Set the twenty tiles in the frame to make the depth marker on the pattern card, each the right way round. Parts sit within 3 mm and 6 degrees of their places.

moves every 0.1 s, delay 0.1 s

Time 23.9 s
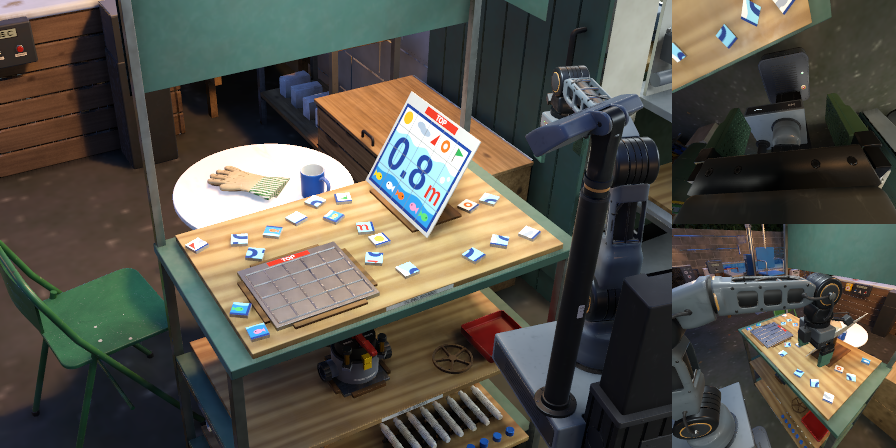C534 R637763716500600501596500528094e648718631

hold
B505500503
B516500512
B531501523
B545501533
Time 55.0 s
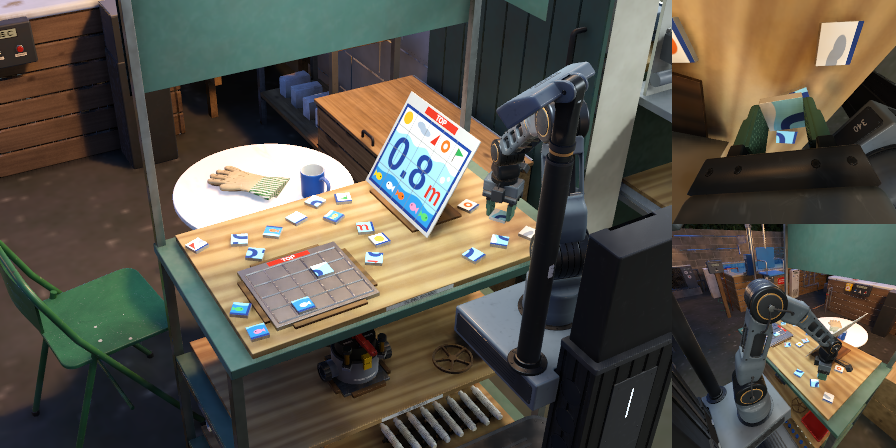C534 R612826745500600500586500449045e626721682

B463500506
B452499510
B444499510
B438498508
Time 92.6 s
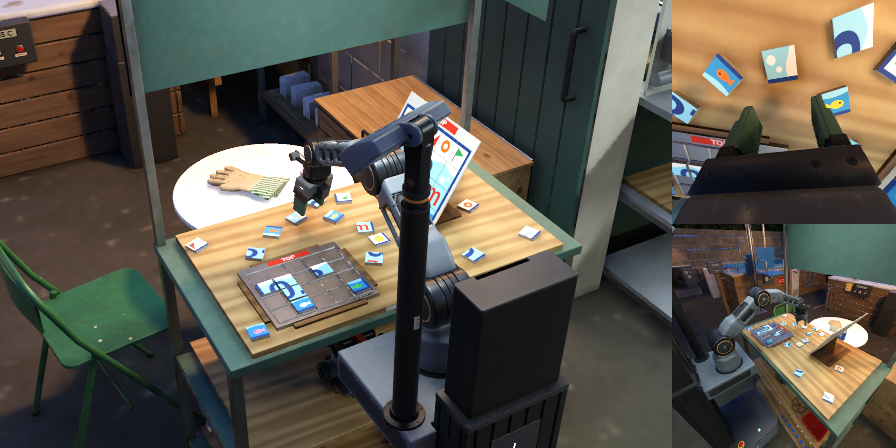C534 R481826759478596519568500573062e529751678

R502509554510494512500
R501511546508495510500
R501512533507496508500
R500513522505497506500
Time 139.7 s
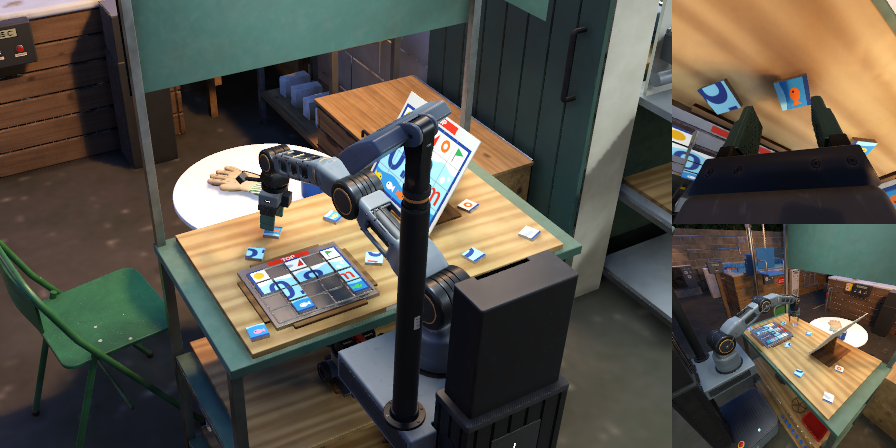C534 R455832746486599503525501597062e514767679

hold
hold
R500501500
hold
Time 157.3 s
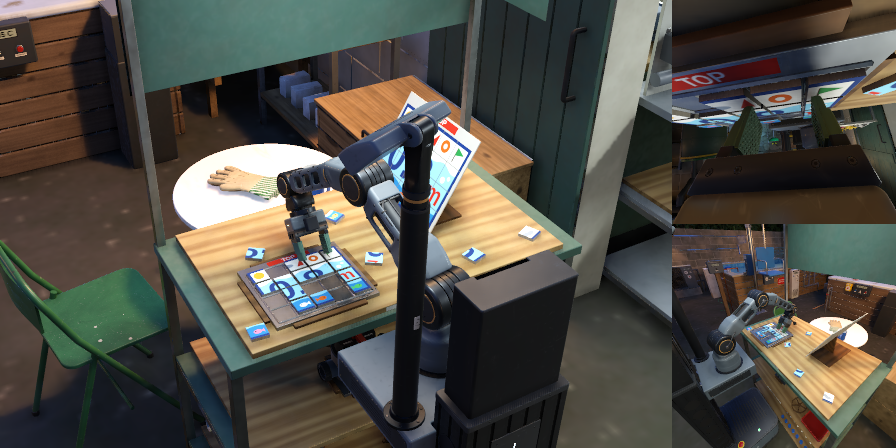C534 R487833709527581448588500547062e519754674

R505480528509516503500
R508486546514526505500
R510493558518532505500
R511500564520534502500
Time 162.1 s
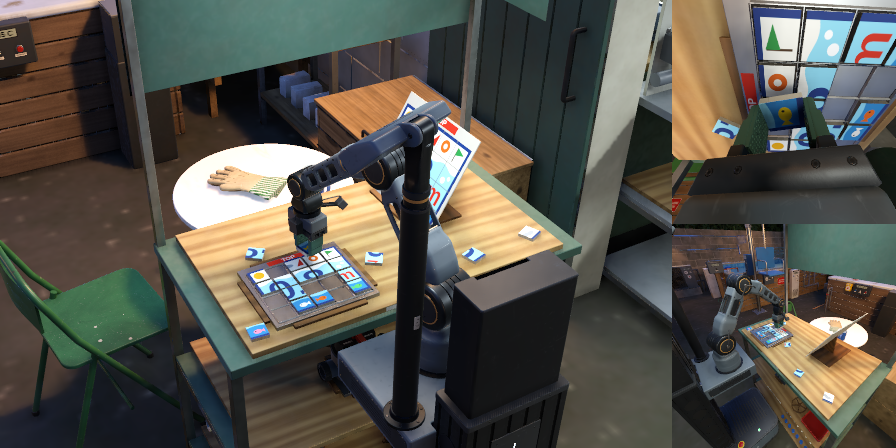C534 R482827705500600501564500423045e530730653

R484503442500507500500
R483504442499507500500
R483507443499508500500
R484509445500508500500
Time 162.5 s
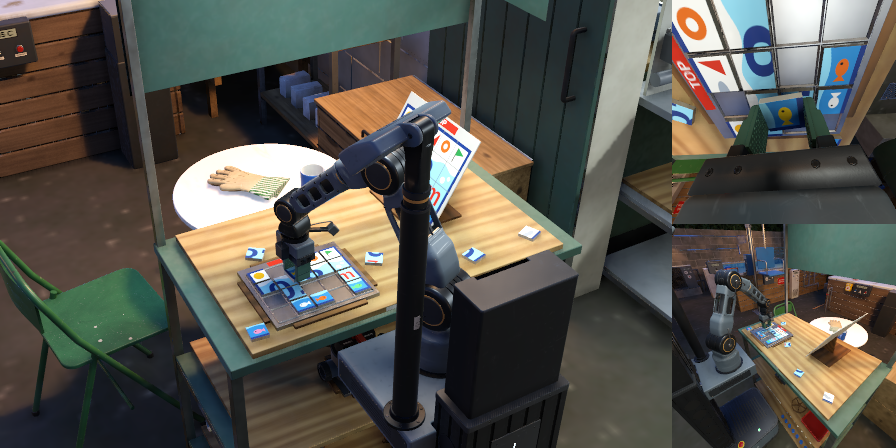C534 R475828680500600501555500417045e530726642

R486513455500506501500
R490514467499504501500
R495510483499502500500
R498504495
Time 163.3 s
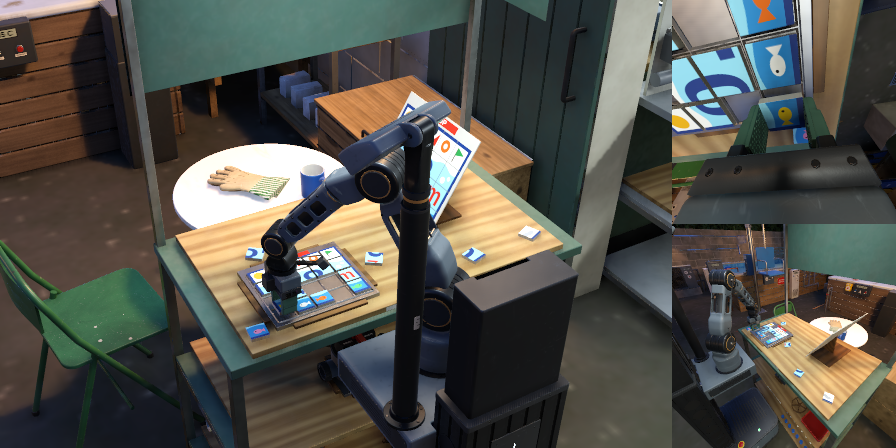C534 R469834660500600500547500412045e526726635

R499512499
R500508500
R500504500
hold
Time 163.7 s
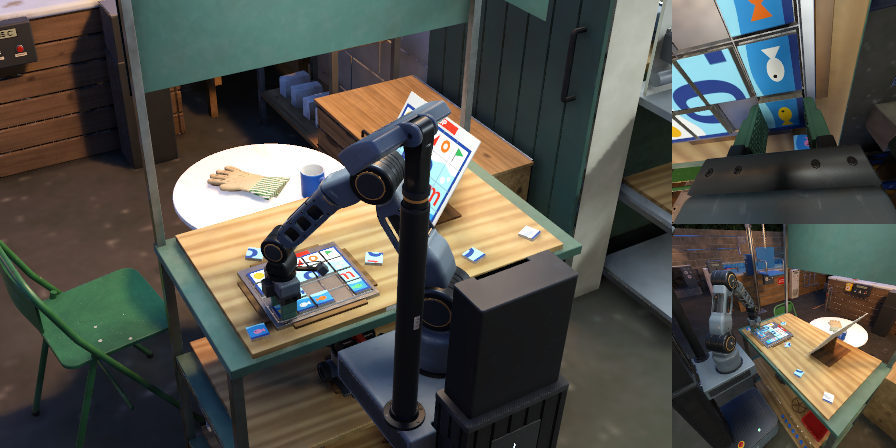C534 R469838659500600500546500411045e523727636

hold
hold
R500500500500500500517
hold
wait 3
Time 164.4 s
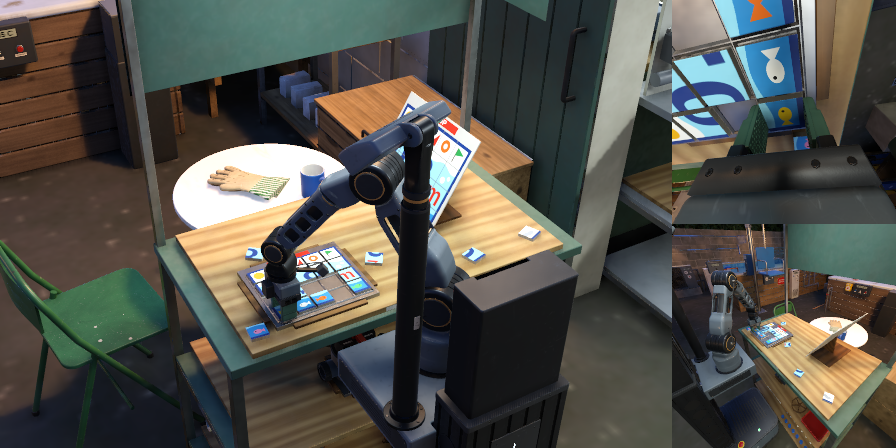C534 R469839659500600500546500411047e523728636

hold
hold
hold
R500495500
R500485500
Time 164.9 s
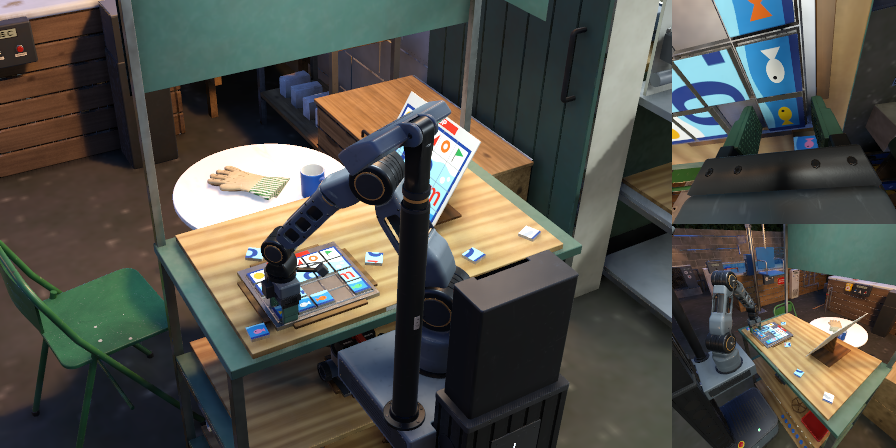C534 R469839659500600500546500411062e523728636

R495479495
R487478486500502500500
R476485476500503500500
R469495468500504500500
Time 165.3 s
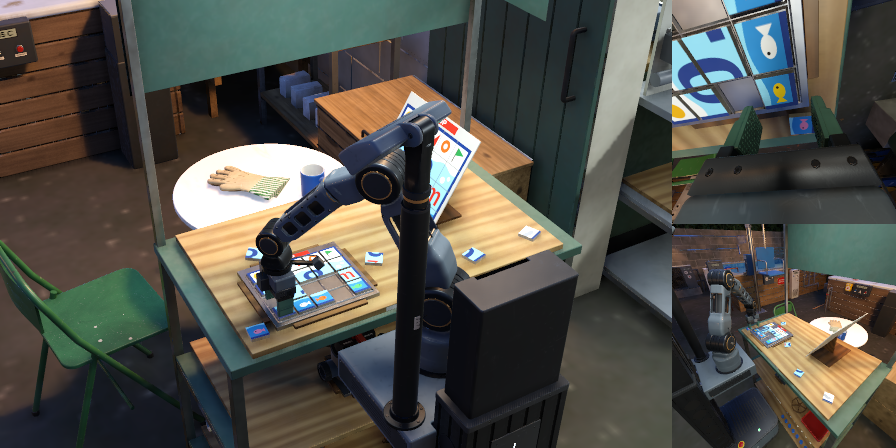C534 R465830656500600500544500410062e526726634

R471507469500503500500
R479517478500502500500
R489517489
R496509497
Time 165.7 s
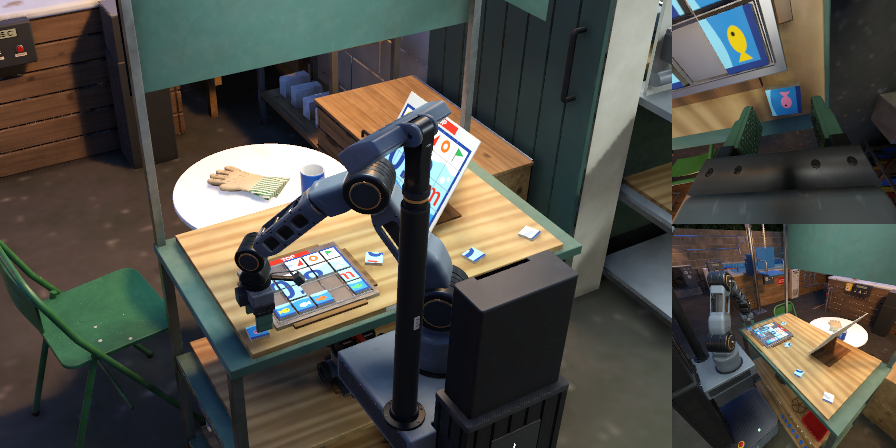C534 R454834644500600501541500409062e519729630

hold
hold
hold
R500510500500502500500
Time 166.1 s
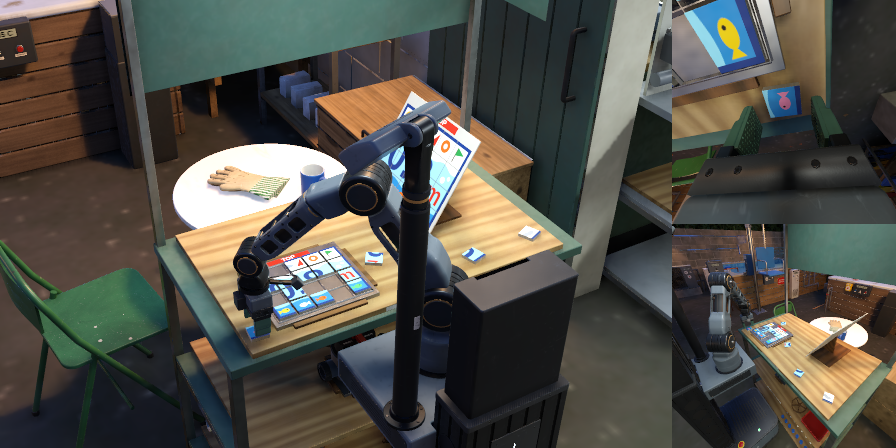C534 R454835644500600500541500409062e517730630

R499518500500503500500
R499517500
R500510500
R501504500
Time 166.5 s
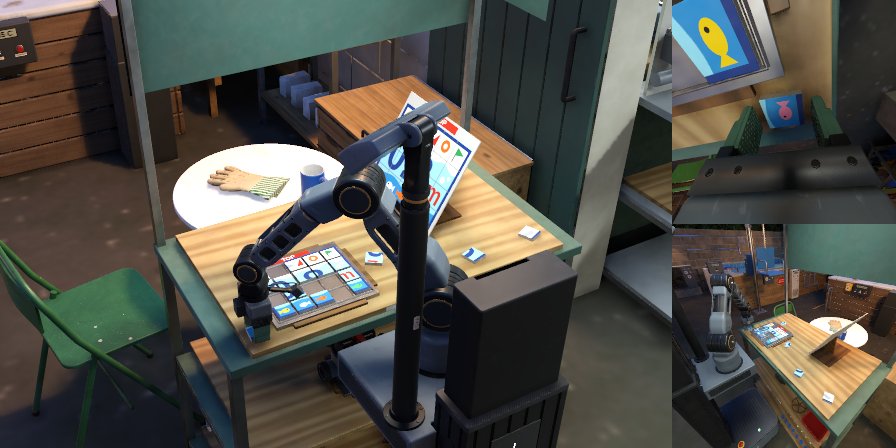C534 R453841644500600500538500408062e514732631

hold
hold
R500500500
R500500500500500500474
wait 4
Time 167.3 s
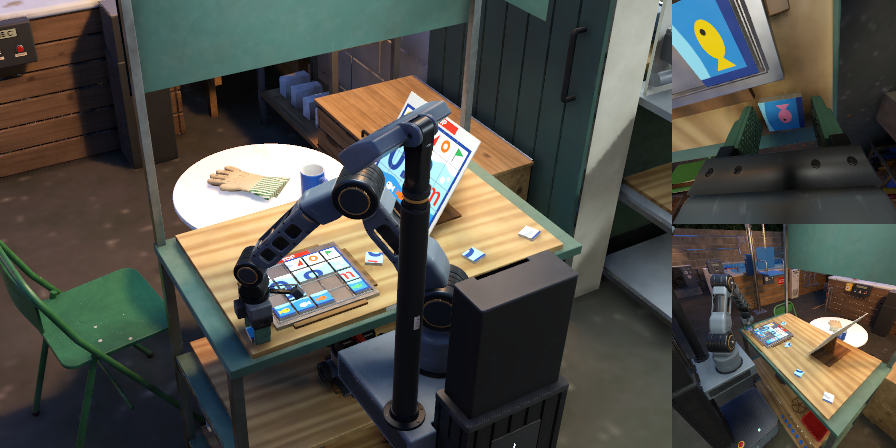C534 R454842644500600500538500408062e513733631

hold
hold
hold
R500498500
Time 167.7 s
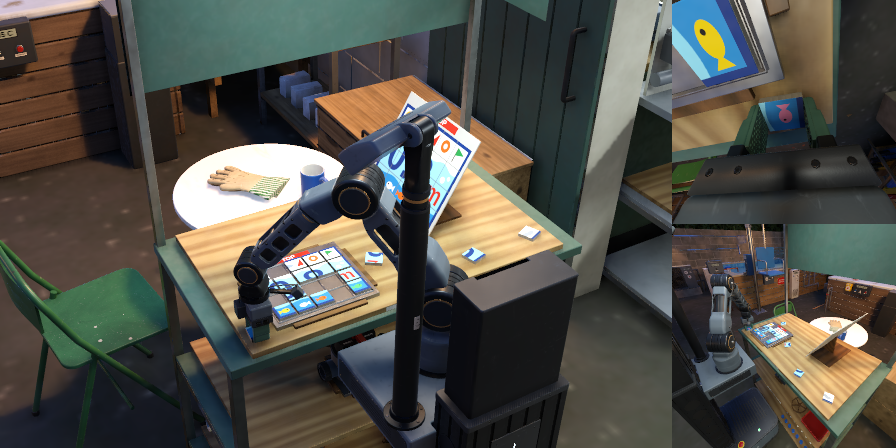C534 R454842644500600500538500408045e513733631

R500486500
R502474502
R513471509
R526476517499499500500
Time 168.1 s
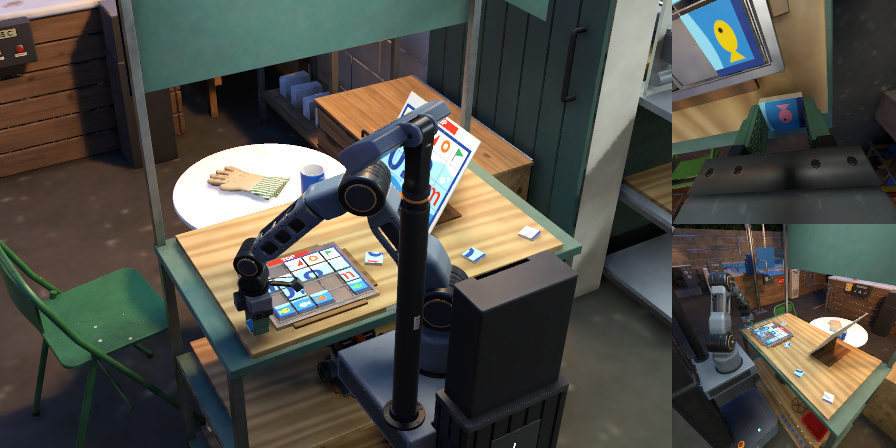C534 R454835645500600500538501408045e517730631

R537483525499498500500
R543489529500498500500
R545494531500498499500
R546497530500497499500
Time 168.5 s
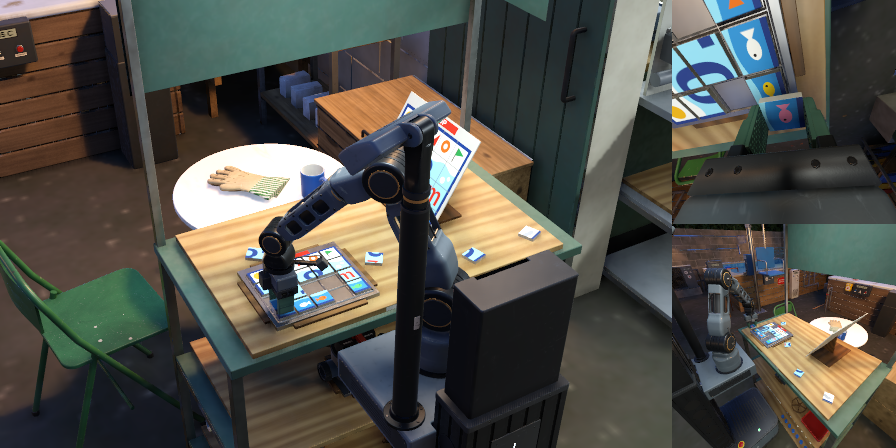C534 R470828656499600500541500409045e529724632

R546500530
R546502531501498500500
R546504531501497500500
R544507530500497499500
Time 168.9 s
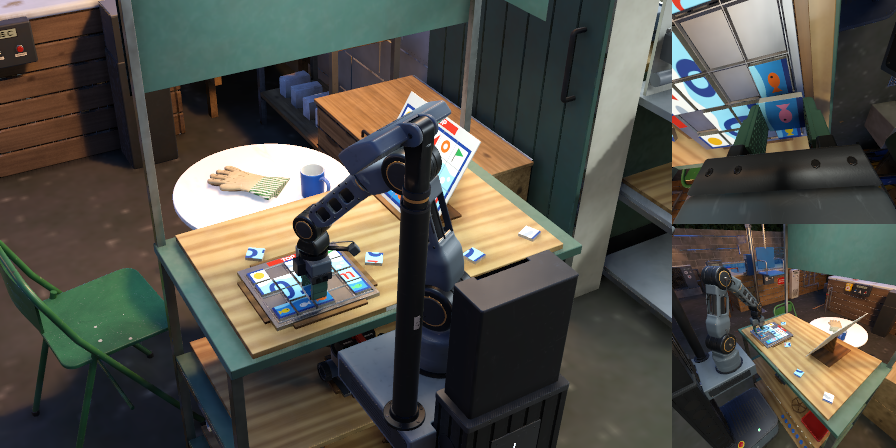C534 R492829670499600500544500410045e542720634

R535513524500498499500
R524516517
R513511509
hold
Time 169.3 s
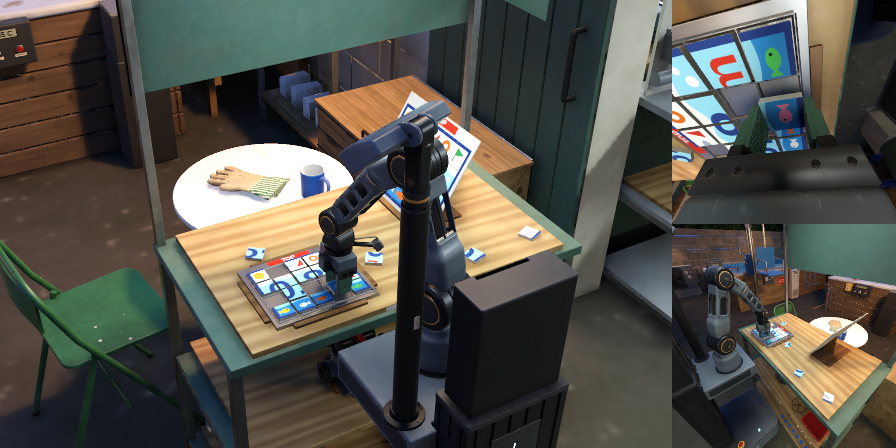C534 R503833677500600499546500411045e543720637

R500501500
hold
R500501501
R500506501
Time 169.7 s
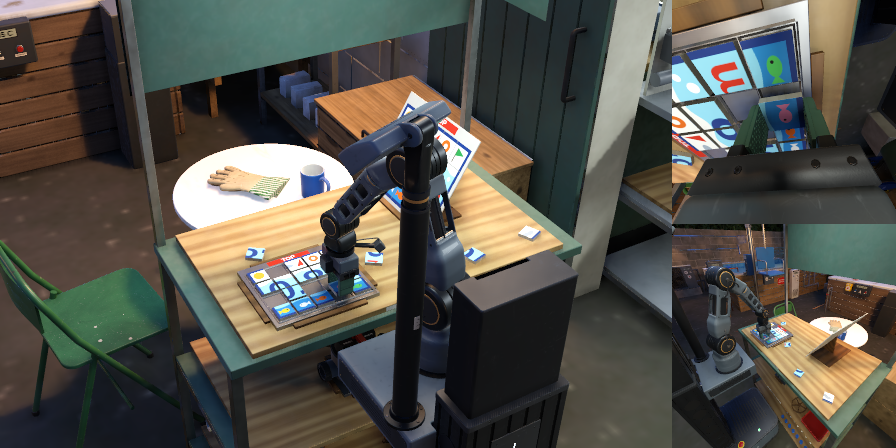C534 R503834678500600500546500411045e543721638

R500512501
R500512501
R501508500
R500504500
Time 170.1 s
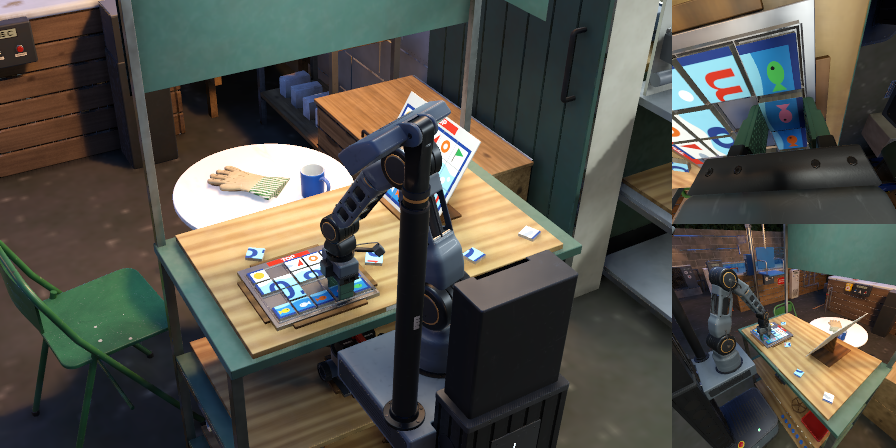C534 R503838678500600500546500411045e541722640

hold
hold
R500500500500499500500
hold
R500500500500500500517
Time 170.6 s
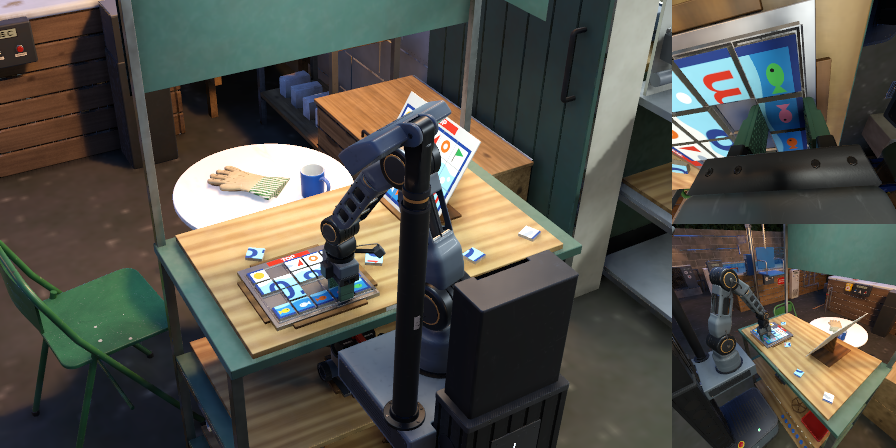C534 R503839678500600500546500411045e540722641

hold
hold
hold
hold
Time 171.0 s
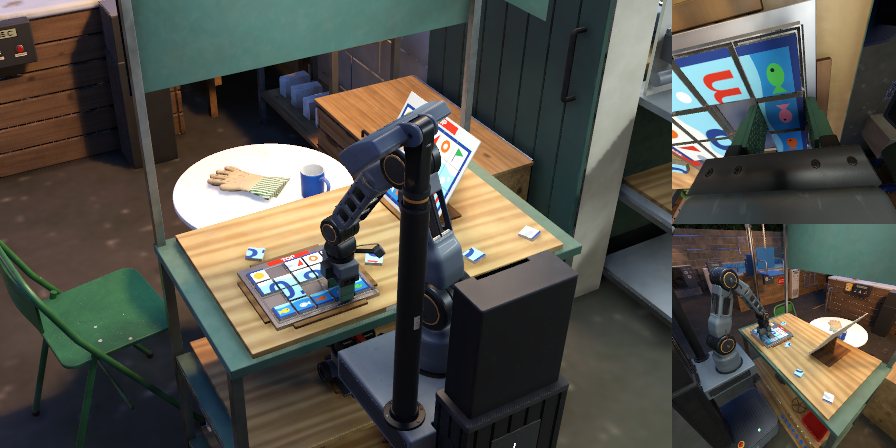C534 R503839678500600500546500411054e540722641

hold
R500499500
R500491500
R501481502500501500500
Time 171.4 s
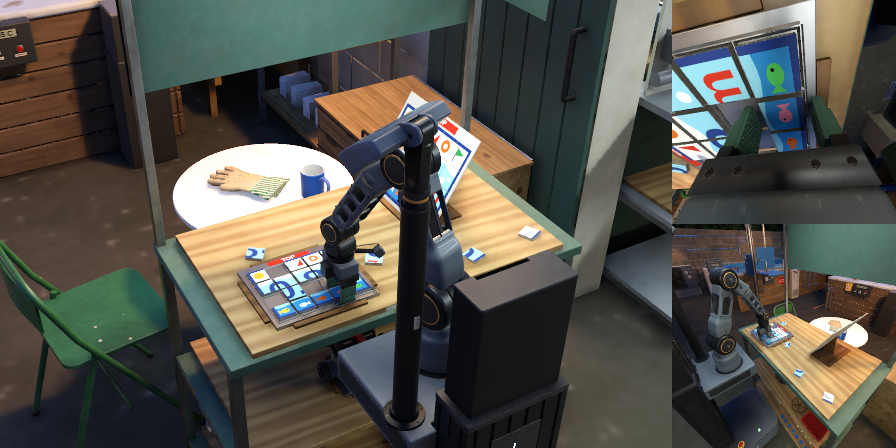C534 R503838678500600500546500411062e540722641

R507477512500505500500
R515479525500511500500
R521486537500516500500
R524493543500518500500
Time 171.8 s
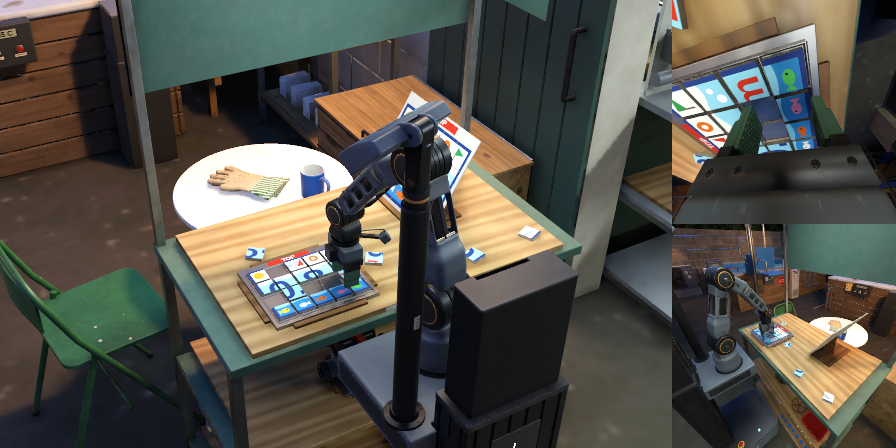C534 R507829685500600500537500407062e545720638

R526498545500519500500
R526501545500520500500
R526505545501520499500
R525509543501518499500
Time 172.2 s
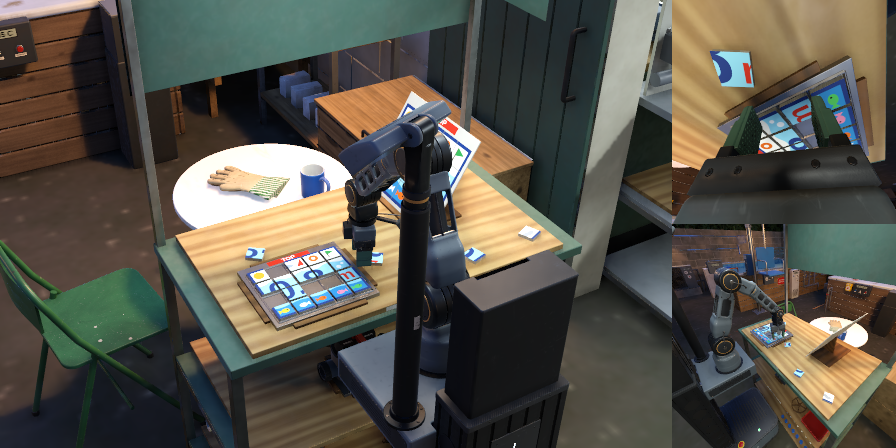C534 R518829704499600499509500400062e547722645

R520515534500514499500
R513518523500510500500
R506513511
hold
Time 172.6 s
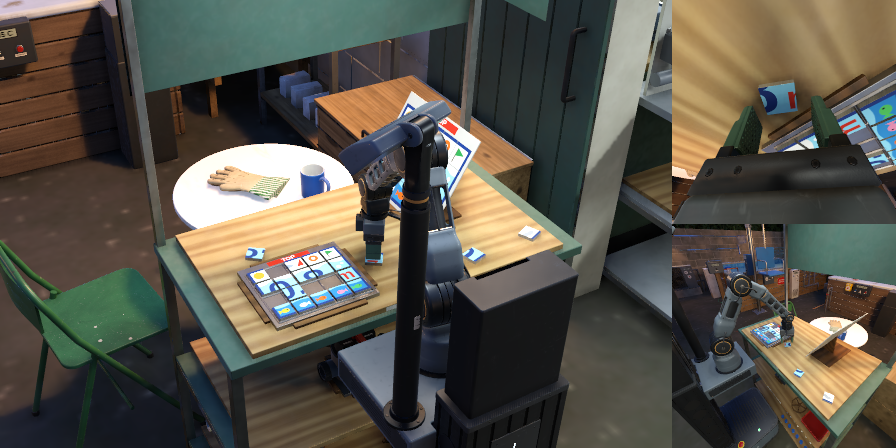C534 R526835717500600499490499400062e547728658

R500500500
hold
R500502501
R500510501500501500500
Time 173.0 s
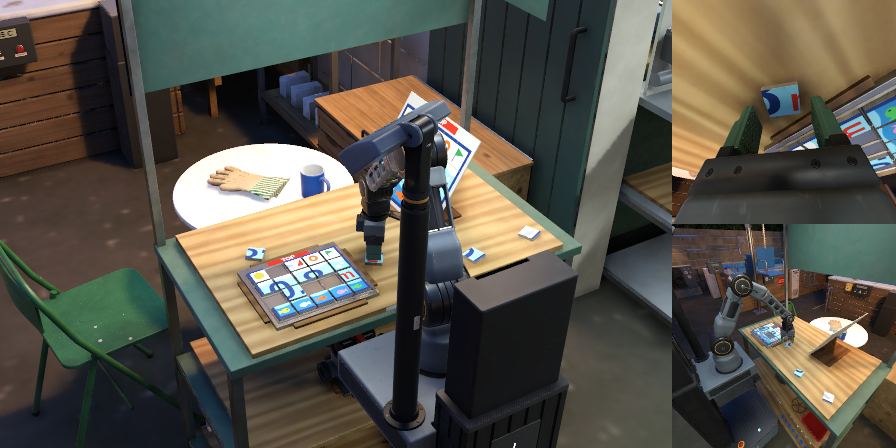C534 R526835717500600500491500400062e546728658

R499517502
R499516502
R500510501
hold
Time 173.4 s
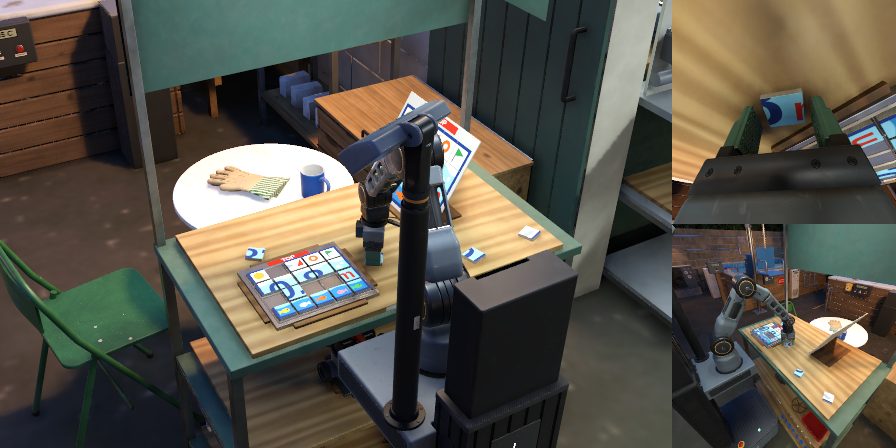C534 R525841718500600500490500401062e545730661

hold
R500500500
hold
R500500500500500500474
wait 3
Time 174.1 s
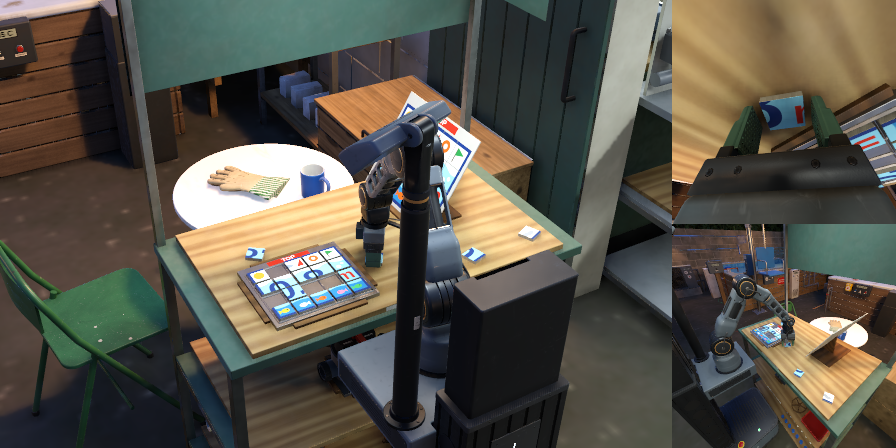C534 R525841718500600500490500401059e545730662

hold
hold
R500498500
R500487500
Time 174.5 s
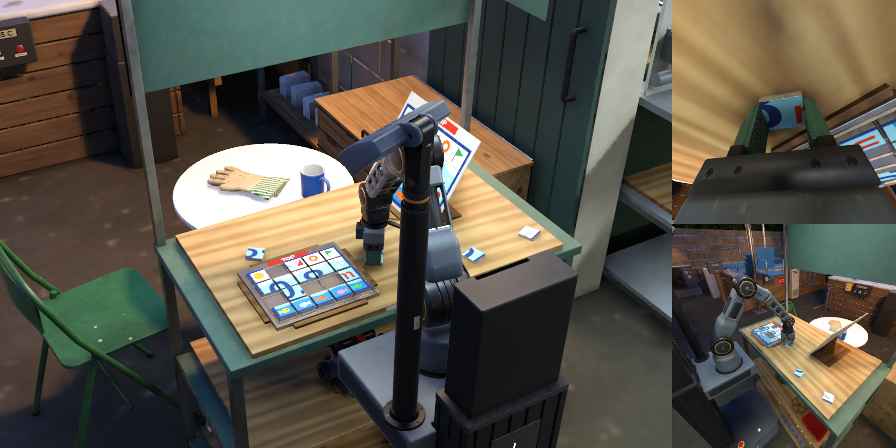C534 R525841718500600500490500401045e545730662

R499475499501498500500
R494472494500487500500
R488477488500475499500
R484485485500466500500
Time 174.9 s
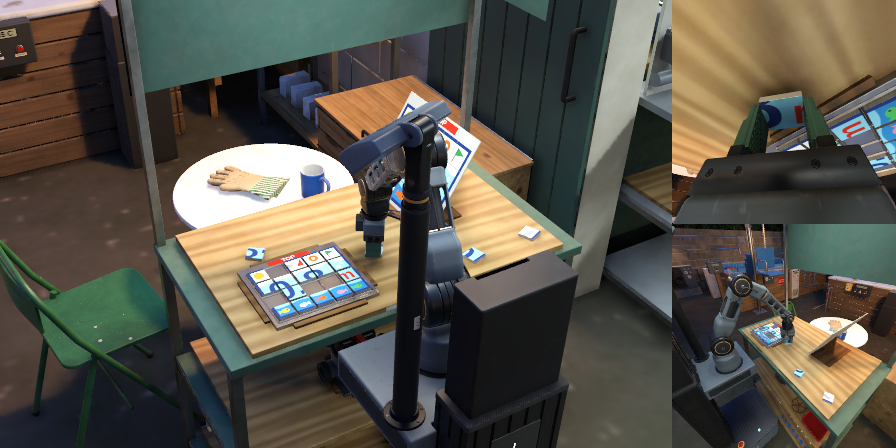C534 R525833717500600500497500400045e546727657

R482491483499462500500
R482495482499460500500
R482497482500460500500
R482498482500460501500
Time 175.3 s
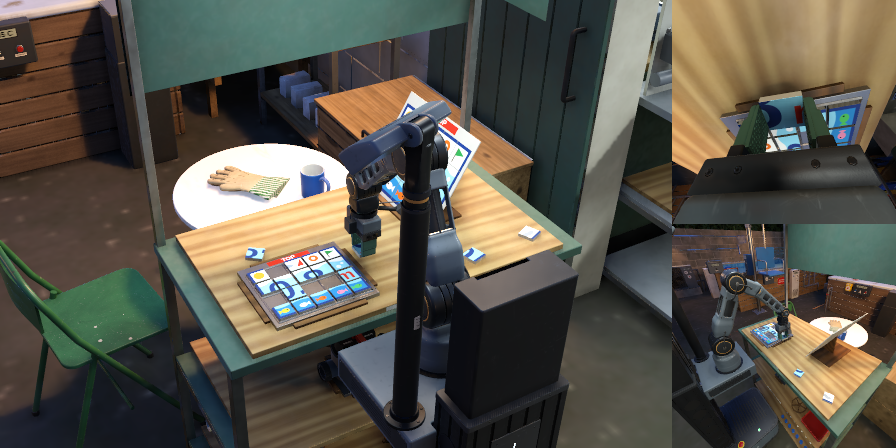C534 R517829710500600500549500413045e545724650

R482499482499460500500
R482500482499460500500
R482500482500460500500
R482500482500461501500
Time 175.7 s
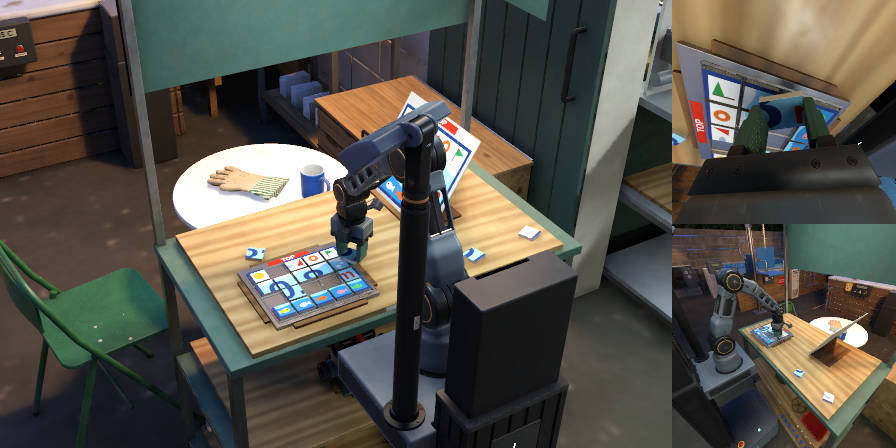C534 R509828702501600500589500455045e543723647

R482502482499461500500
R482504483499460500500
R483506483499461500500
R486510485500467501500
